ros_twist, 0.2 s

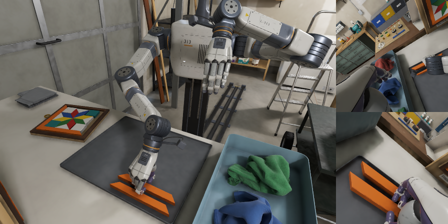R 715 -38 12, 0 0 -100, 98 -18 0, 11, tips 17 29 107, 17 65 108, 6 44 74, -10 40 66, -22 39 60. L 525 113 359, 0 0 -100, -100 0 0, 96, tips 15 12 123, 21 -106 124, 4 -106 125, -13 -107 122, -28 -104 102. Base. Camera 1144 156 608, -82 -24 -52, -29 96 3

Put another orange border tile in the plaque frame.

right_twist: {linear: {x: 0.000, y: 0.000, z: 0.000}, angular: {x: 0.00, y: 0.00, z: 0.00}}
right_gripper: {position: 0.000}
right_thumb: {thumb_x: 0.005, thumb_y: 0.057, thumb_z: -0.015}
right_index: {index_x: 0.013, index_y: -0.052, index_z: -0.015}
right_middle: {middle_x: 0.000, middle_y: 0.000, middle_z: -0.016}
right_ring: {ring_x: 0.000, ring_y: 0.000, ring_z: -0.016}
right_little: {little_x: 0.003, little_y: 0.000, little_z: -0.007}
left_twist: {linear: {x: 0.000, y: 0.000, z: 0.000}, angular: {x: 0.00, y: 0.00, z: 0.00}}
left_gripper: {position: 0.096}
left_thumb: {thumb_x: 0.000, thumb_y: 0.000, thumb_z: 0.000}
left_index: {index_x: 0.000, index_y: 0.000, index_z: 0.000}
left_middle: {middle_x: 0.000, middle_y: 0.000, middle_z: 0.000}
left_ring: {ring_x: 0.000, ring_y: 0.000, ring_z: 0.000}
left_little: {little_x: 0.000, little_y: 0.000, little_z: 0.000}
cmd_vel: {linear: {x: 0.000, y: 0.000}, angular: {z: 0.00}}
